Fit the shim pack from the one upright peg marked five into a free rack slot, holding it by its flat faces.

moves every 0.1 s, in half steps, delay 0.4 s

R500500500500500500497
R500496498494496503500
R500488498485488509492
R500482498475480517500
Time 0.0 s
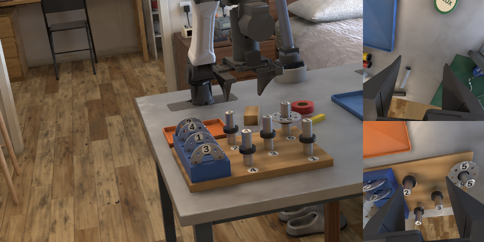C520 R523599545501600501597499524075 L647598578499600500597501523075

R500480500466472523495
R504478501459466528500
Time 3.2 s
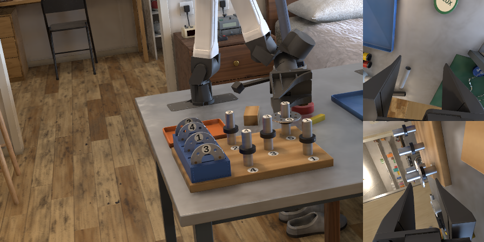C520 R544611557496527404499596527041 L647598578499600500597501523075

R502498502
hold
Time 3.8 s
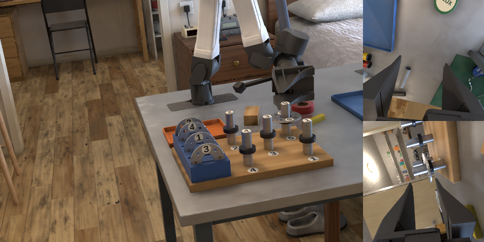C520 R546608555500520402499598520041 L647598578499600500597501523075

R511504441497502494500
R514502444
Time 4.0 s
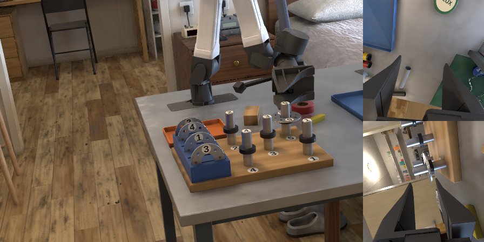C520 R546608555500519402499598519041 L647598578499600500597501523075

R514500455
R512500469497496496500
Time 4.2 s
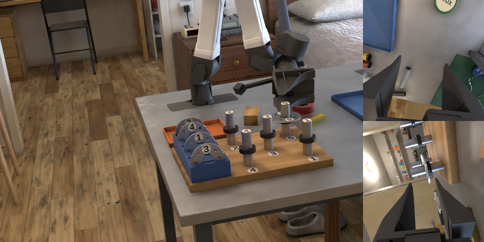C520 R546609554498520402497598520041 L647598578499600500597501523075

hold
R512498486498496498460
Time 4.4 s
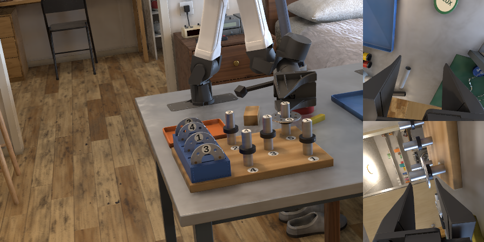C520 R546610550497519402498598519041 L647598578499600500597501523075

hold
hold
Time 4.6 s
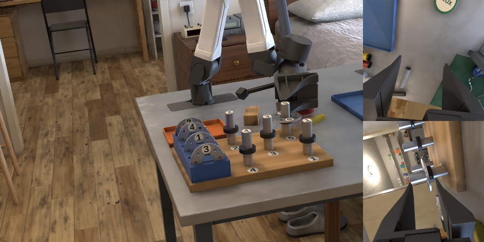C520 R546610547496519402499598519041 L647598578499600500597501523075

hold
hold
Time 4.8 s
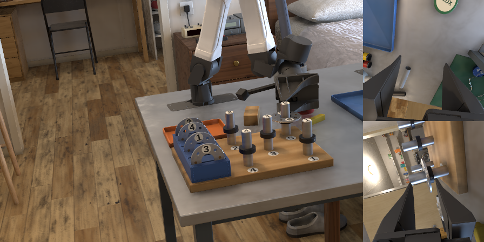C520 R546610546497519402499598519040 L647598578499600500597501523075

hold
R507470495497500494500
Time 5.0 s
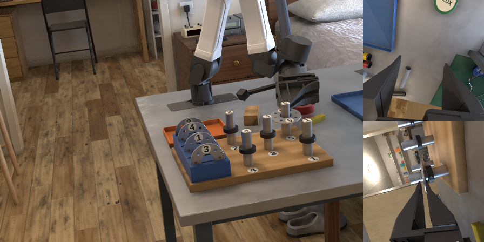C520 R547610546498519402499598519003 L647598578499600500597501523075

R508446499495502495500
R506428501
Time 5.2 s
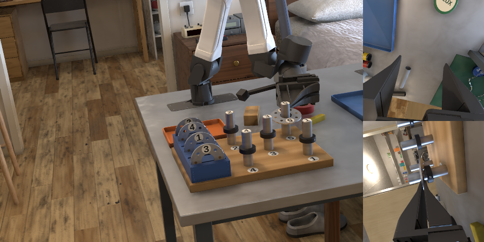C520 R547610546498519402498598519003 L647598578499600500597501523075

R509414502
R506412501
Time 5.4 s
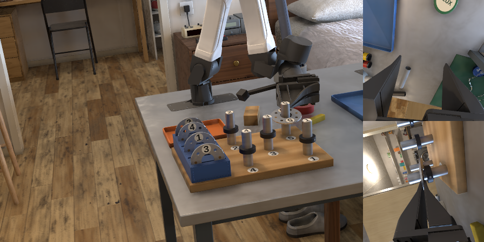C520 R547610546498519402498598519003 L647598578499600500597501523075

R502426502
R501446504
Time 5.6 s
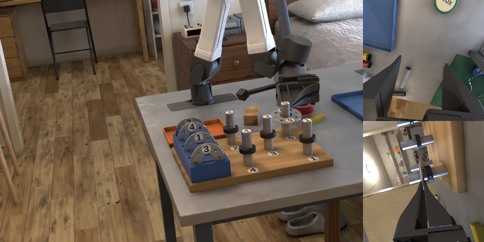C520 R547610546498519402498598519003 L647598578499600500597501523075

hold
hold
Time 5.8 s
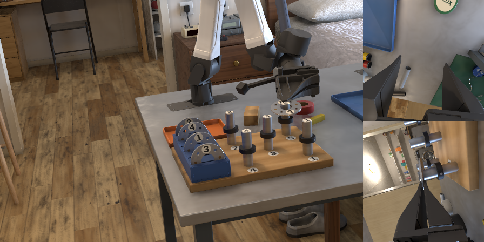C520 R547604546499518402501598518003 L647598578499600500597501523075

hold
R503472495506502497500
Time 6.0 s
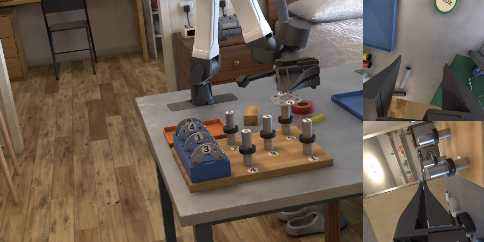C520 R547599546499517401502599517003 L647598578499600500597501523075

R502458489513502495500
R495444485526504499500
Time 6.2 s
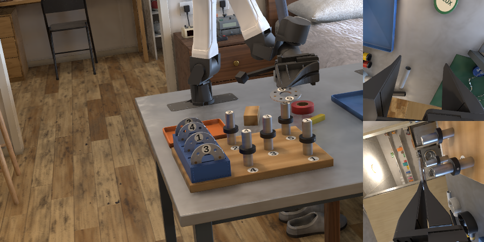C520 R547598546499518402501598518003 L647598578499600500597501523075

R483436483539506503500
R464444480551506513500
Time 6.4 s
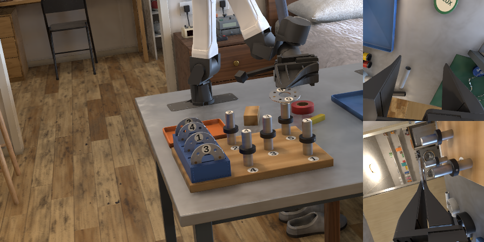C520 R547598547498519402499598519003 L647598578499600500597501523075

R442462483561508523500
R424486486569506532500
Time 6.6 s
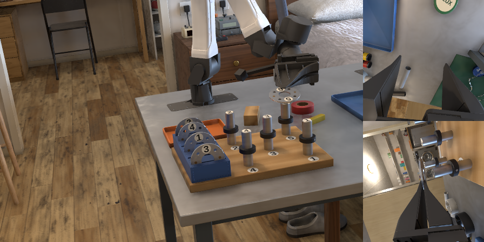C520 R547597546498521402498598521003 L647598578499600500597501523075

R416504487574504537500
R410512487574502537500
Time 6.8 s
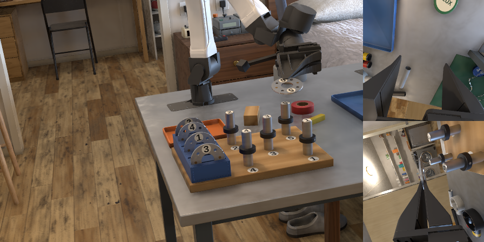C520 R548590544498525403502597525003 L647598578499600500597501523075

R407514483574502535500
R408516479573500533500
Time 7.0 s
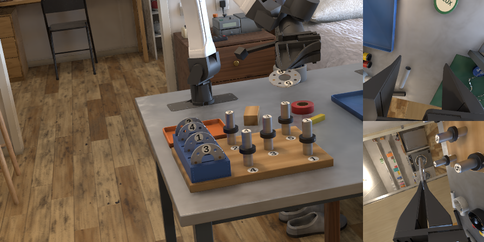C520 R545585541495534406500594534003 L647598578499600500597501523075

R407522473575498532500
R405526469577498532500
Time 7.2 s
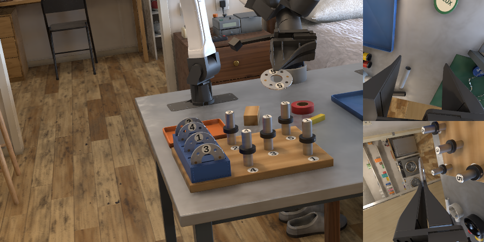C520 R540585539490546412494588546003 L647598578499600500597501523075

R402528468577498532500
R402526468577498530500
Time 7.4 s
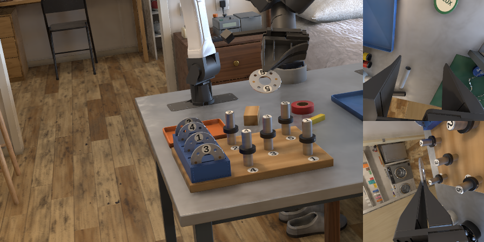C520 R534584537485556418491581557003 L647598578499600500597501523075

R402526468577498528500
R405530469576498526500
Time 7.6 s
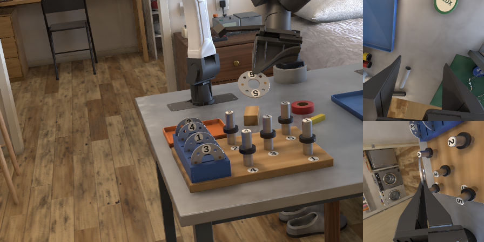C520 R528585534480565427487572568003 L647598578499600500597501523075

R407532473576498526500
R416534477572498525500
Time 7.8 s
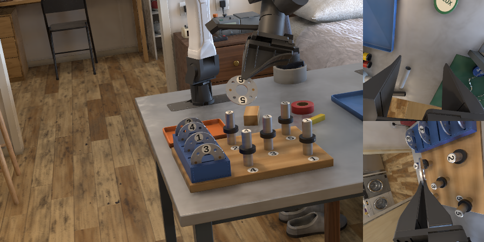C520 R521586531474574437484561578003 L647598578499600500597501523075

R424534484568498526500
R433534488560500525500
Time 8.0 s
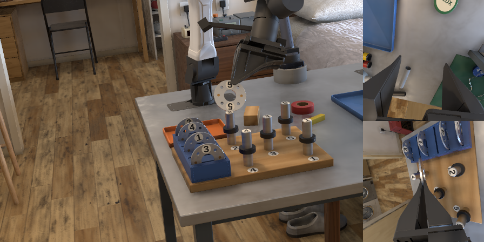C520 R515587528469580449482548586003 L647598578499600500597501523075

R442534493551500523500
R451542497
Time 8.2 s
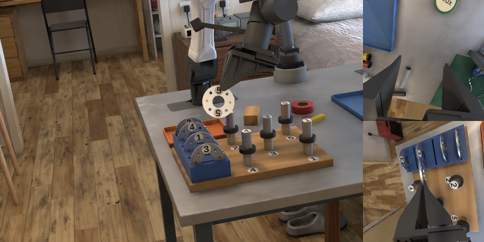C520 R509588524464584460481535592003 L647598578499600500597501523075

R462548501
R476536503
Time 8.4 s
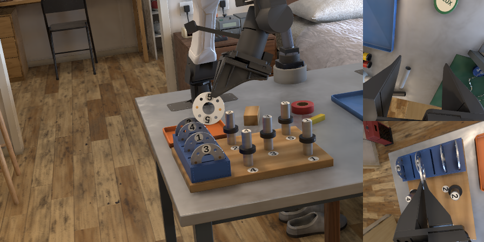C520 R504591522459587472481522596003 L647598578499600500597501523075

R490522500507498505500
hold
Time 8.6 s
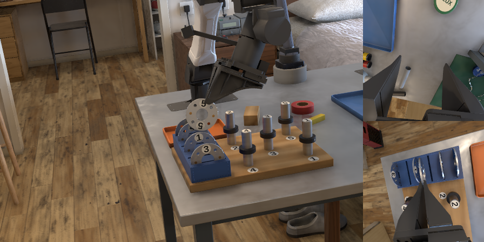C520 R501593521456588481480511597003 L647598578499600500597501523075

R498512498
hold
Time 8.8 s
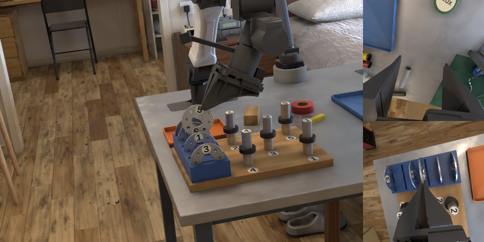C520 R499596521454588487480505598003 L647598578499600500597501523075

hold
R497516496507494503500
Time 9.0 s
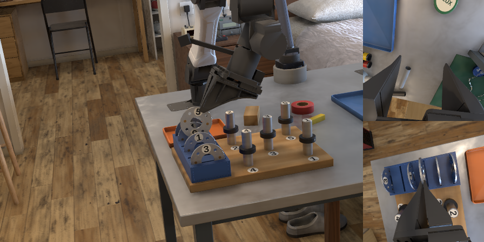C520 R498597521454588488480503598003 L647598578499600500597501523075

R499520494509492502500
R501524494511490502500
R501528494511492504500
R501532496511494504500
R499534496511496502500
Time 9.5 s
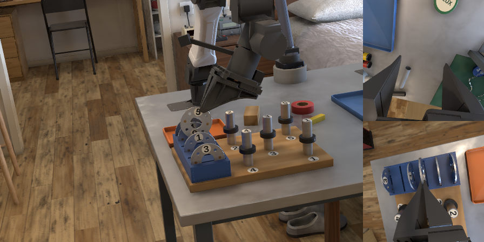C520 R498597521454588487480503598003 L647598578499600500597501523075

R499532496
R499528496509498502500
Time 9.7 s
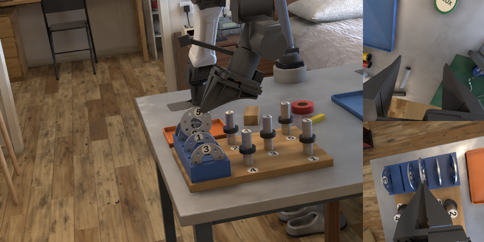C520 R498597521454588488478502598003 L647598578499600500597501523075

R500528498
R500528498509498502500
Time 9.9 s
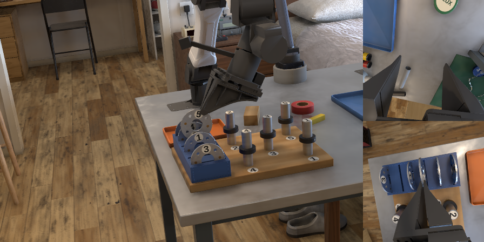C520 R498599521453588489477500597003 L647598578499600500597501523075

hold
hold
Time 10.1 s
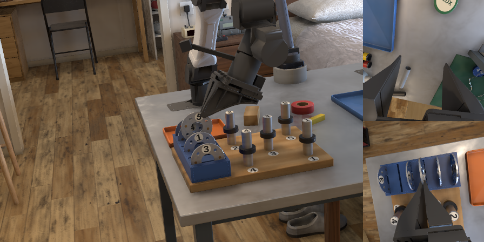C520 R498600521453588490477499597003 L647598578499600500597501523075

hold
hold
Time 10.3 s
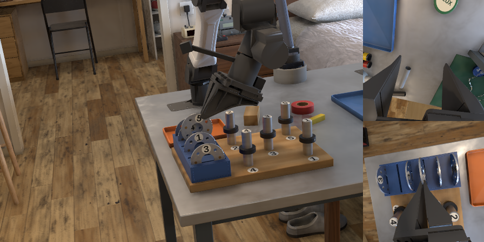C520 R498601521453588491476498597003 L647598578499600500597501523075

R496522499502504502500
R492530500500508500500
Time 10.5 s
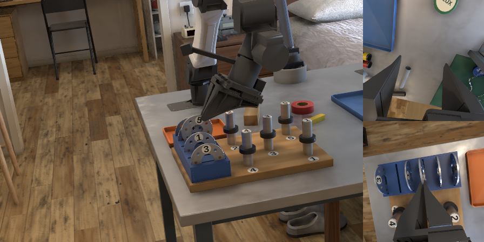C520 R498601521453588491476497597003 L647598578499600500597501523075

R490536500500510502500
R487542498499510504500
R485544499
R485544499
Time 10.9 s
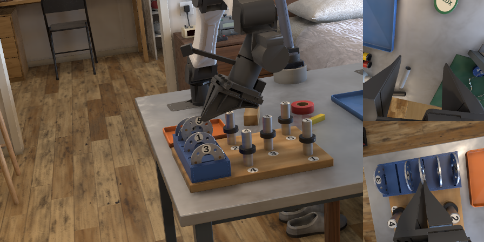C520 R498602521453588492476497597003 L647598578499600500597501523075

R486542501
R487538498
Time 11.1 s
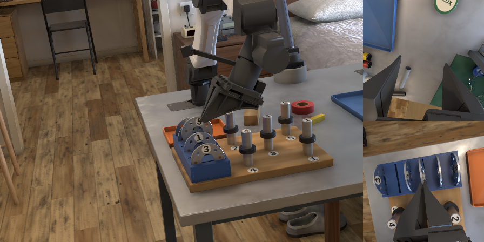C520 R498603521452588492478497597003 L647598578499600500597501523075

hold
hold
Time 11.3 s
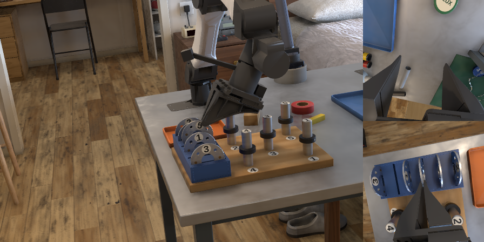C520 R498605521452588492479497598003 L647598578499600500597501523075

R490520500
hold
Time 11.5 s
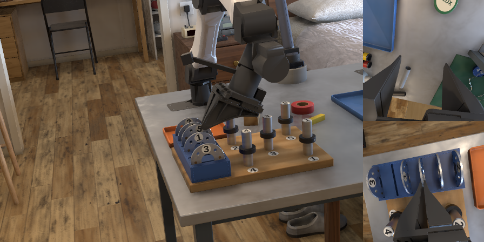C520 R498607521452588492479497598003 L647598578499600500597501523075

R490520500501504504518
hold
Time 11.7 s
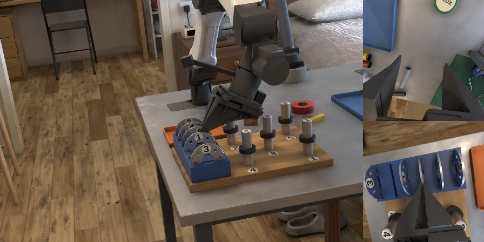C520 R498608521452587492480498598003 L647598578499600500597501523075

hold
R490518502
R490510502
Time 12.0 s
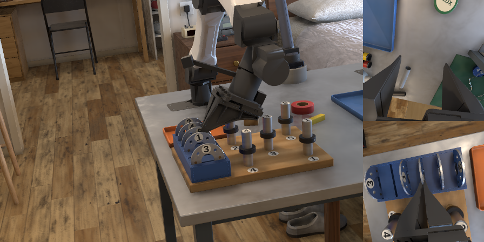C520 R498608521452587492480498598003 L647598578499600500597501523075

R492472501498502502500
R496428501494500503500
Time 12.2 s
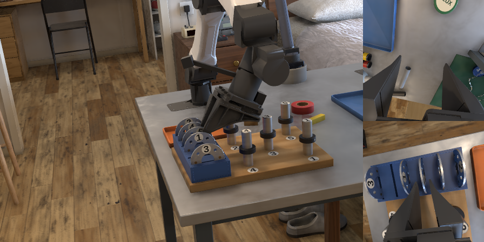C520 R498608520452587492480498598021 L647598578499600500597501523075

R500400500490500502500
R502376498484500501518
R502368498478500502500
R499372504478500502529
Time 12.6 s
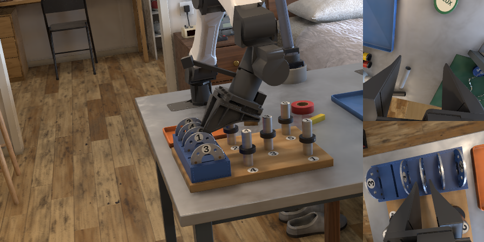C520 R498608520452587491480499598021 L647598578499600500597501523075

R497394507478500504500
R497420507480500504500
